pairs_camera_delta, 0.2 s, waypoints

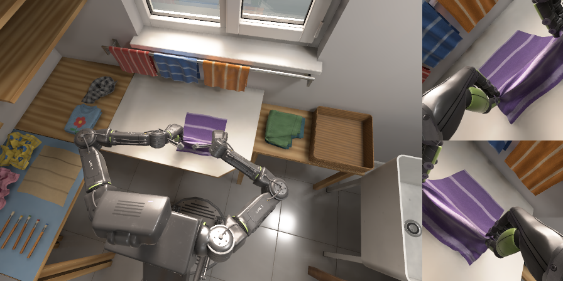R 30 14 1097, 6 39 92, 3 -92 39, 0, tips 15 33 123, 21 46 124, 3 44 124, -13 47 122, -28 49 109. L -166 -12 1123, 7 39 92, -40 86 -33, 0, tips 15 -36 125, 22 -49 125, 5 -48 125, -13 -47 122, -28 -49 110. Base. Camera 1887, -7 -39 -92

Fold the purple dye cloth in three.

R: position x=+1 y=-6 z=-6 thumb thumb_x=+3 thumb_y=+20 thumb_z=-7 index index_x=-1 index_y=-13 index_z=-6 middle middle_x=+1 middle_y=-4 middle_z=-2 ring ring_x=+0 ring_y=+1 ring_z=+0 little little_x=+0 little_y=+1 little_z=+0 | L: position x=+0 y=-7 z=-6 rotation rx=-0.6 ry=+0.0 rz=+0.1 thumb thumb_x=+3 thumb_y=-27 thumb_z=-12 index index_x=-3 index_y=+15 index_z=-7 middle middle_x=-1 middle_y=+6 middle_z=-3 ring ring_x=+0 ring_y=-1 ring_z=+0 little little_x=+0 little_y=+0 little_z=+0 | base forward=+0 left=+0 turn_left=+0.0
